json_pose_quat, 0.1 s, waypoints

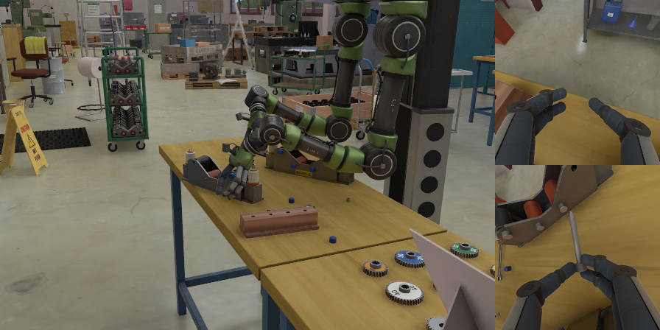R 468 -118 93, 28 40 -87, 27 -90 -33, 5, tips 0 -10 144, 12 12 146, -12 11 146. L 592 233 71, 51 37 -78, 47 -88 -11, 32, tips 0 25 145, 12 -24 146, -12 -24 147. Base. Camera 688 1615 595, -11 -95 -30, -99 12 0
{"right": {"position": [0.468, -0.118, 0.093], "rotation": [0.189, -0.962, -0.110, -0.166], "gripper": 0.005, "thumb": [0.000, -0.010, 0.144], "index": [0.012, 0.012, 0.146], "middle": [-0.012, 0.011, 0.146]}, "left": {"position": [0.592, 0.233, 0.071], "rotation": [0.132, -0.919, -0.210, -0.307], "gripper": 0.032, "thumb": [0.000, 0.025, 0.145], "index": [0.012, -0.024, 0.146], "middle": [-0.012, -0.024, 0.147]}, "base": [0.000, 0.000, 0.000]}

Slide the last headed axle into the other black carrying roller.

{"right": {"position": [0.450, -0.124, 0.093], "rotation": [0.188, -0.964, -0.118, -0.150], "gripper": 0.000, "thumb": [0.000, -0.001, 0.140], "index": [0.012, 0.001, 0.141], "middle": [-0.012, 0.001, 0.142]}, "left": {"position": [0.612, 0.191, 0.073], "rotation": [0.089, -0.940, -0.212, -0.253], "gripper": 0.033, "index": [0.012, -0.023, 0.147]}}
